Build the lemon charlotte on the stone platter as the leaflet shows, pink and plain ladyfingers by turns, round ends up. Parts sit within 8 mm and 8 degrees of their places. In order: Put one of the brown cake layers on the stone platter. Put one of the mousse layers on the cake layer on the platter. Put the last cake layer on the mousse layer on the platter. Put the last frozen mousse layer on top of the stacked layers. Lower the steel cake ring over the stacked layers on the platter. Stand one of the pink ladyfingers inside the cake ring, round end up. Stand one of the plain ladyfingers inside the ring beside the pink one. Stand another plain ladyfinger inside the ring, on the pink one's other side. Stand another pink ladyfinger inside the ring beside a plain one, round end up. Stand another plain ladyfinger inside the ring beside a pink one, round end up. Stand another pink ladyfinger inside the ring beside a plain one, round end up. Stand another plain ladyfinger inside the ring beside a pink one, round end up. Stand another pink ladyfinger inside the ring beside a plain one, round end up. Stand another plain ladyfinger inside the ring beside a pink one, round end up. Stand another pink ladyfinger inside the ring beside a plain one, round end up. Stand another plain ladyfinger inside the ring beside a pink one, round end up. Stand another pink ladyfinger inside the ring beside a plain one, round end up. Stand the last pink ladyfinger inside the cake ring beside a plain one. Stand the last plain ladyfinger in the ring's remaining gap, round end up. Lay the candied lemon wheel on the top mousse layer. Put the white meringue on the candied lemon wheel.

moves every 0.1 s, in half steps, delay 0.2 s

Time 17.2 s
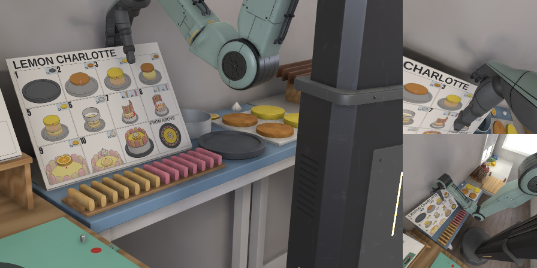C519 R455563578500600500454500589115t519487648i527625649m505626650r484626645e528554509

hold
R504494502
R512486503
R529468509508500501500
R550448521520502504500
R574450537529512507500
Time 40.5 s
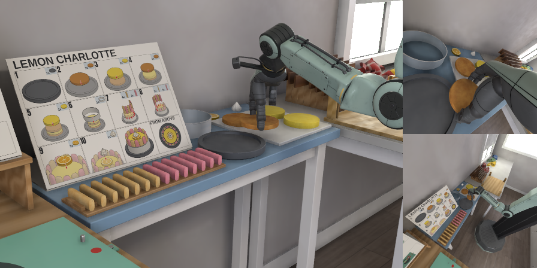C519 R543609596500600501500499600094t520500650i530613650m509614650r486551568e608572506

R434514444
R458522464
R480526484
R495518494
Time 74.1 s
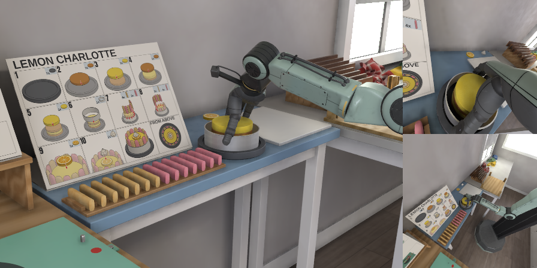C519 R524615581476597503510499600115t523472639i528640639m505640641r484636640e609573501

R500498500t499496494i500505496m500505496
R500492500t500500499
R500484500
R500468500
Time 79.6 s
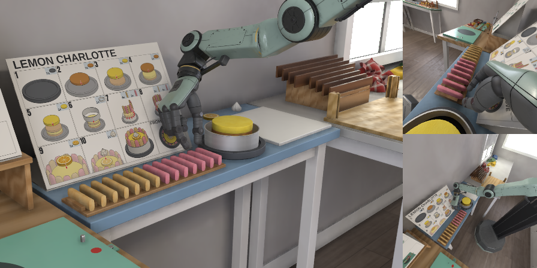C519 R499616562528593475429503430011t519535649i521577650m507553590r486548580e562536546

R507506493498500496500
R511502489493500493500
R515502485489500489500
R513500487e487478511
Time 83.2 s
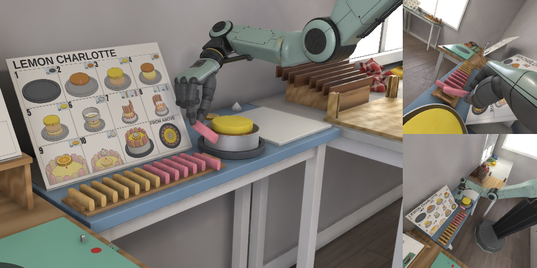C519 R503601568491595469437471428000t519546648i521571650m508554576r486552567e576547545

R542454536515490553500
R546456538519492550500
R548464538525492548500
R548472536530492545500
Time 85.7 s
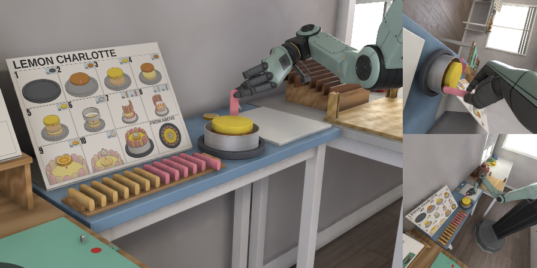C519 R531592595412548507492501400000t519546648i521572650m508554576r486552567e606561540

R501528512490500501500
R501534512488500501500
R501532506490500501500
R500524504494500499500
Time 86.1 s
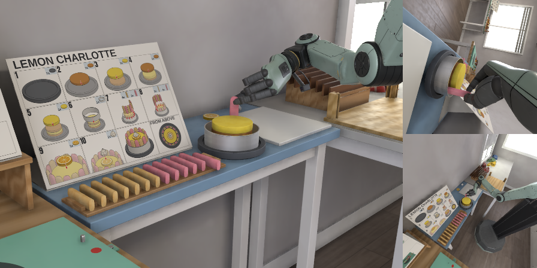C519 R532597597412547504493496400000t519546648i521572650m508554576r486552567e606559543

R502518500
R500512500
hold
hold
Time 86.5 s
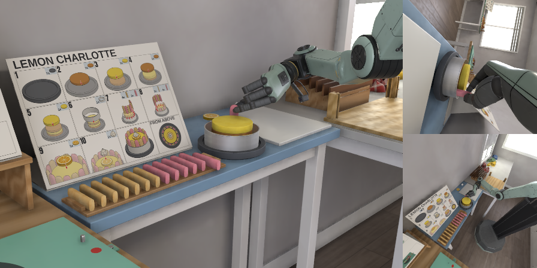C519 R532603598412547502493490401000t520546648i521572650m508554576r486552567e605557548

hold
Rt501505499i500496499
Rt501500500i500499500
Rt500499500i500501500
hold
Rt500499500i500501500
Ri500501500
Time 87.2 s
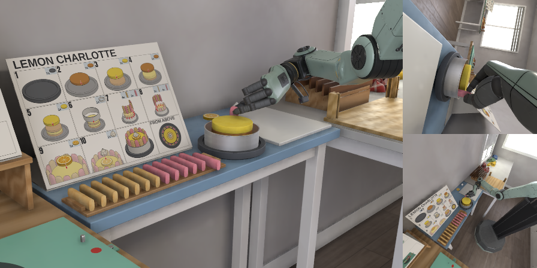C519 R532604598412548502493490401000t519545649i521573650m508554576r486552567e605557548

Rt500497500i499503500
hold
Rt501496500i500501500m500500502r500499503
Rt500496500m500496505r500499506
R500498498t500497500i500498500m500500506r500499506
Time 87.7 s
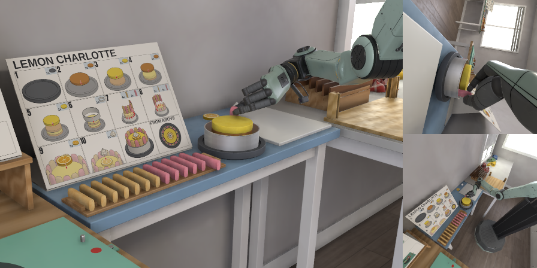C519 R532604598412548502493490401004t519542649i521576650m508554576r486552568e605557548

R500496498m500498507r500499506
R500488496m499501508r500498505
R502478498r500498505
R502470498m500501504
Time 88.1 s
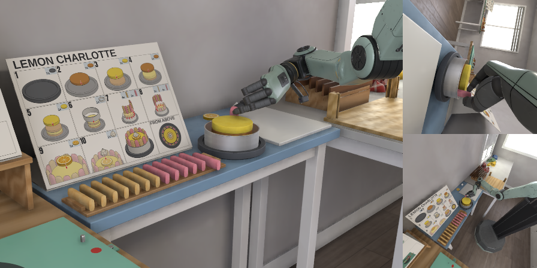C519 R532603597412548502493490401006t519538649i521575650m509552584r486550576e605557547

R500460500m500500502
R494456499498504498500
R483454492493512491500
R472458481488518479500
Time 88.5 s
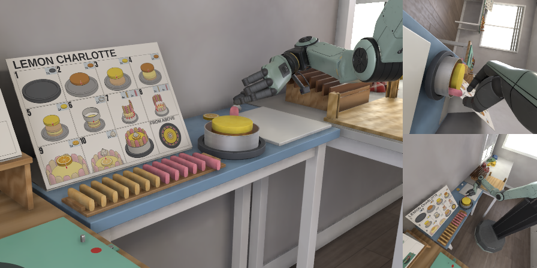C519 R532595597412548502492490401006t519538649i521575650m508552589r486548579e605558546

R465464471481520470500
R460470464477520466500
R460472462476520462500
R464476463479518464500
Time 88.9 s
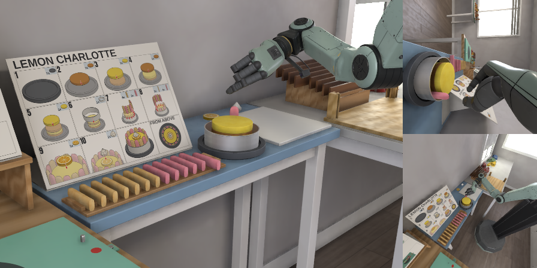C519 R526588593423564507476482405006t519538649i521575650m508552589r486548579e604561540

R471480469483514471500
R482486480488510483500
R493494493495504492500
hold
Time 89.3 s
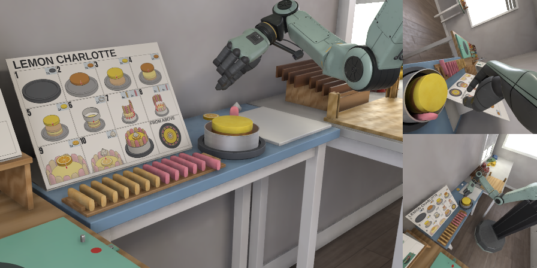C519 R519583585442582505459477411006t519538649i521575650m508552589r486548579e599561537

R500500500
hold
B500500502
B500500508
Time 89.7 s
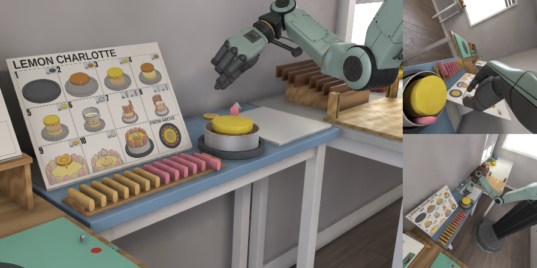C519 R519583585444583505458477412006t519538649i521575650m508552589r486548579e598561537

B500500517
B500500526
R498500498 B500500534
B500500541
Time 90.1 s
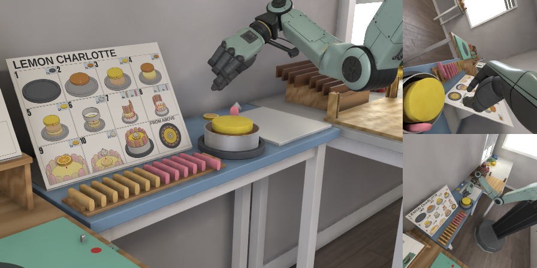C519 R516583581444583503461477411006t519538649i521575650m508552589r486548579e597561536

B500500548
R500500498 B500500553
B500500558
B500500562
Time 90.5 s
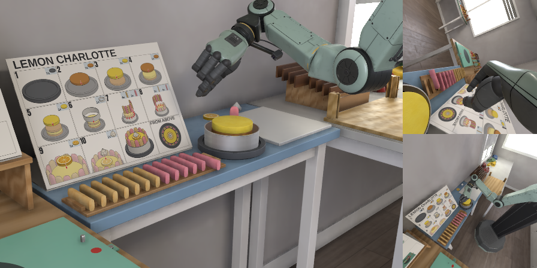C519 R505583563444583496473477406006t519538649i521575650m508552589r486548579e592561531

B500500565
B500500565
B500500565
B500500564
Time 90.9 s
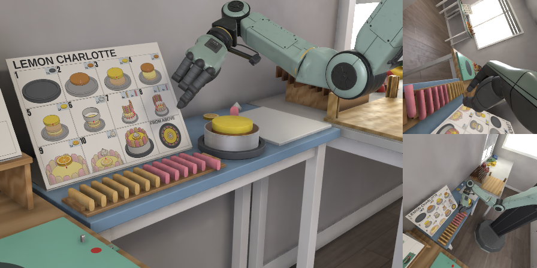C519 R494583536446583485492477403006t519538649i521575650m508552589r486548579e586561521

B500500562
B500500558
B500500553
B500500547
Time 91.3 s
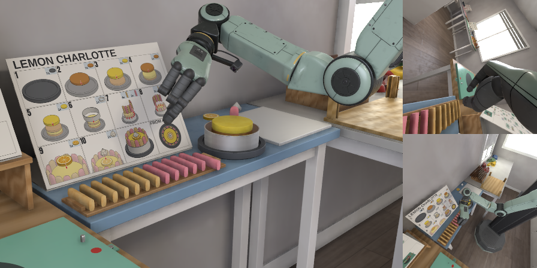C519 R489583507450583475511477403006t519538649i521575650m508552589r486548579e581561509

B500500541
B500500533
R500498502 B500500525
B500500517
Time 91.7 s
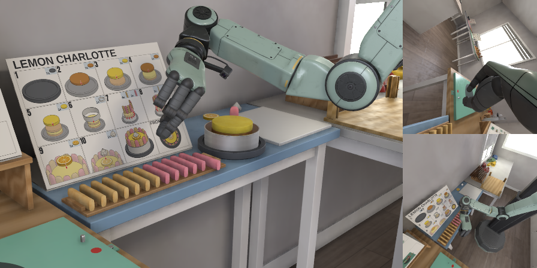C519 R488583486454583468524477406006t519538649i521575650m508552589r486548579e579561500

R500500504 B500500508
R500500502 B503500498
B510500487
B519500474
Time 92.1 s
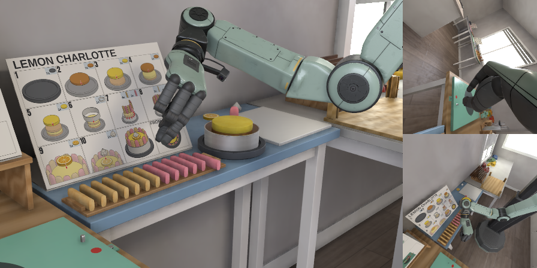C519 R489583480455583466528477407006t519538649i521575650m508552589r486548579e579561497

R496502498 B528499463
B535499454
B541498448
R500502502 B545498442
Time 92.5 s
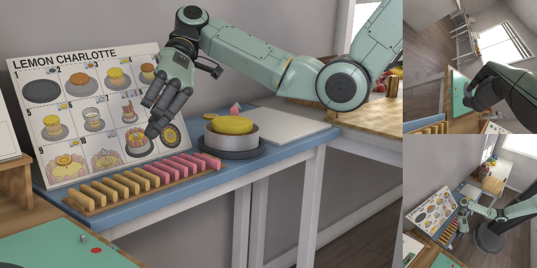C519 R481583487452583470520477405006t519538649i521575650m508552589r486548579e574561497

B547497439
B547497439
B545497443
B542498448
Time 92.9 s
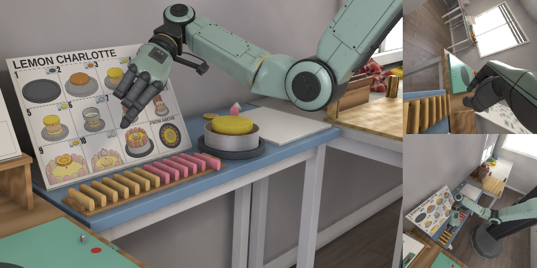C519 R467583504448583479502477403006t519538649i521575650m508552589r486548579e560561497

B537498455
R502498500 B530499462
B522499472
R502498500 B513499483
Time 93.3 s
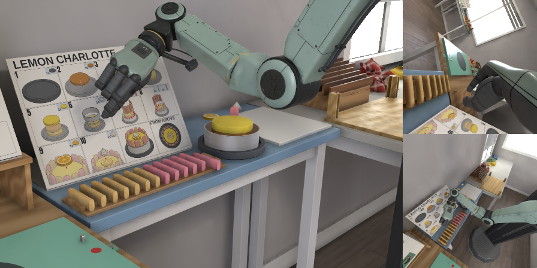C519 R456583520445583488487477404006t519538649i521575650m508552589r486548579e547561499

R502498498
hold
hold
hold
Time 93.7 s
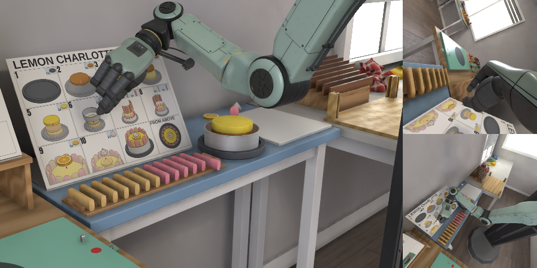C519 R453583524445583490483477404006t519538649i521575650m508552589r486548579e542561500

hold
hold
hold
hold
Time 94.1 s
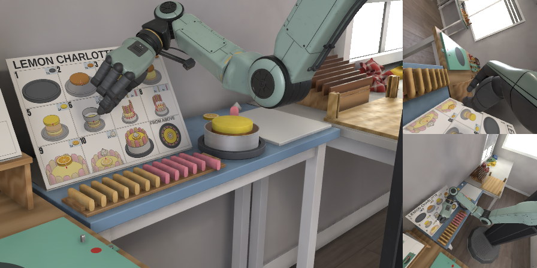C519 R454583524445583490483477404006t519538649i521575650m508552589r486548579e543561500

R487514487493510485500
R471532473485522467500
R463542465482528457500
R460544464482530454500
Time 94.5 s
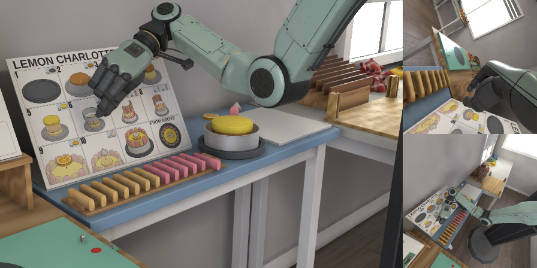C519 R452586522451586489476475406006t519538649i521575650m508552589r486548579e542561499

R462544463481530452500
R466544463483530451500
R469544465487528451500
R471544465489526449500
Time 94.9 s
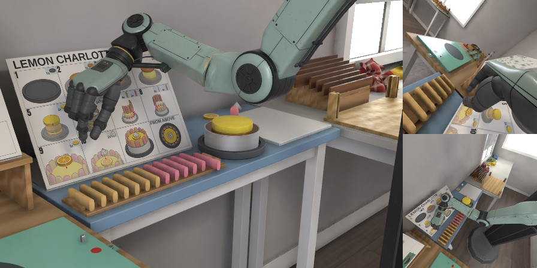C519 R445596514482597483447476418006t519538649i521575650m508552589r486548579e534558498

R477542466493520448500
R485540469494514452500
R492538479497510468500
R497534488500506482500
